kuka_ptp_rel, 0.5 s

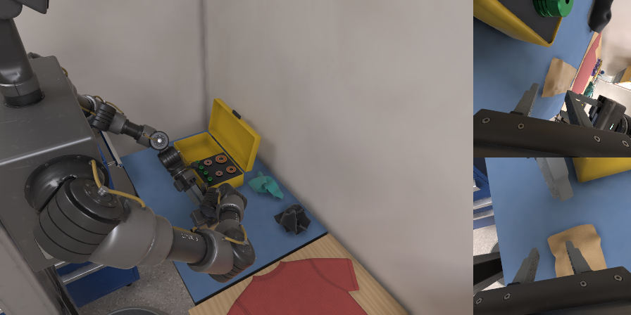R joints 42 7 -77 72 -54 -29 40, 427 62 75, 0 42 -91, 100 -1 0, 49. L joints 26 37 -60 73 -35 13 110, 463 166 67, 21 -79 -58, 15 -56 82, 49. Torso joints 931. Base. Camera 88 -672 1072, 41 64 -65, 85 -52 3

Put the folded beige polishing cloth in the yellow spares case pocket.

R: PTP_REL {A1 1.24, A2 -6.71, A3 -3.06, A4 -10.27, A5 -3.00, A6 -3.96, A7 1.14}
L: PTP_REL {A1 -0.01, A2 0.00, A3 0.01, A4 0.08, A5 0.00, A6 -0.09, A7 0.03}
